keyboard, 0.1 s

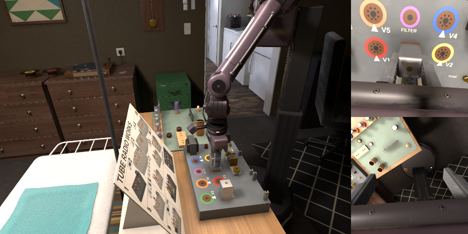R 70 21 1225, 0 100 0, 37 0 93, 110. L 121 507 627, 0 100 0, -11 0 99, 33. Base. Camera 595, -2 46 89, 100 5 0

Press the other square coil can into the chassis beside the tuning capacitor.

L> f4 x33
